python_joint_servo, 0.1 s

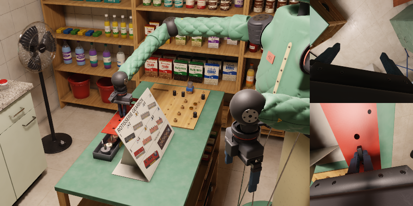R joints 78 57 -97 95 -99 74 -14, 790 -410 124, 0 0 -100, 79 -61 0, 12. L joints 116 76 -105 102 98 -98 26, 694 581 486, 0 0 -100, 0 100 0, 110. Torso joints 888. Base. Camera 1138 1199 1135, -27 -82 -50, -94 33 -3
right.servo_j([1.355, 1.003, -1.686, 1.649, -1.722, 1.283, -0.243])
right.gripper.move(0.012)
left.servo_j([2.022, 1.332, -1.832, 1.782, 1.707, -1.717, 0.447])
left.gripper.move(0.110)
torso.move(0.888)
base.move(0.000, 0.000, 0.000)

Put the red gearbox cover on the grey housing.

right.servo_j([1.370, 0.905, -1.698, 1.565, -1.708, 1.282, -0.230])
right.gripper.move(0.000)
left.servo_j([2.022, 1.332, -1.831, 1.781, 1.708, -1.718, 0.446])
torso.move(0.887)
